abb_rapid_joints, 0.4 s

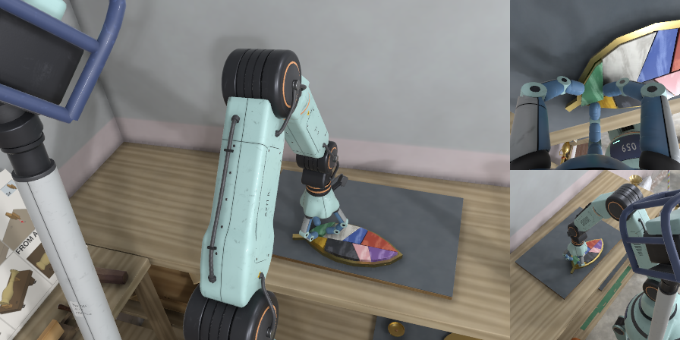R joints 12 25 119 5 28 139, 400 -84 36, 1 1 -100, -90 -43 -2, 30, tips 0 -26 133, 18 10 132, -19 11 133. Torso joints 272. Base. Camera -402 -207 900, 74 25 -62, 22 -97 -13
MoveAbsJ [11.6,24.6,118.9,4.9,28.1,138.7], vmax, fine, tool0;
g_MoveTo 29.8;
Set_thumb [0.0,-25.5,133.2];
Set_index [18.4,10.2,132.3];
Set_middle [-19.3,10.9,132.9];
Set_torso [272.3];
Set_base [0.0,0.0,0.0];

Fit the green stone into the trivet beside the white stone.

MoveAbsJ [11.6,24.8,118.9,4.9,27.9,139.2], vmax, fine, tool0;
g_MoveTo 15.2;
Set_thumb [0.0,-19.7,130.1];
Set_index [16.6,6.6,130.5];
Set_middle [-15.8,6.2,130.3];
Set_base [-0.1,0.0,0.0];
